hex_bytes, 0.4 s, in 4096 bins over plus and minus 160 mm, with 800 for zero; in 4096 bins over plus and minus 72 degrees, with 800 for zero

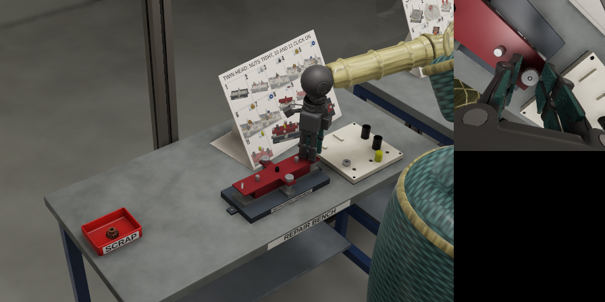R 239 1120 1483, 0 100 0, 47 0 88, 31. Base. Camera 1211, 0 60 80, 100 0 0

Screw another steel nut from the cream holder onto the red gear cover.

7FF805802801800801FFF800800800
